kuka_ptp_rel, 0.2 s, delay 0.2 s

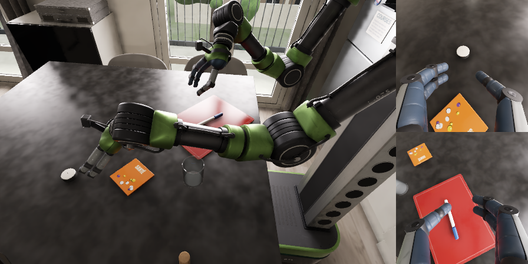R joints -18 15 119 46 -102 91, 552 24 1014, 51 26 -82, 46 -89 0, 39, tips 0 -29 146, 12 27 147, -12 28 147. L joints 12 33 76 37 -75 68, 798 317 943, 66 20 -72, 13 -98 -15, 51, tips 0 35 146, 12 -33 146, -12 -34 146. Torso joints 598. Camera 488 632 1399, 7 -71 -70, -99 -11 2

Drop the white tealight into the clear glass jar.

R: PTP_REL {A1 -0.02, A2 -0.04, A3 0.12, A4 -0.01, A5 -0.03, A6 0.04}
R: GRIP(39.6)
L: PTP_REL {A1 0.03, A2 6.42, A3 -12.80, A4 1.90, A5 4.89, A6 -4.61}
L: GRIP(49.0)
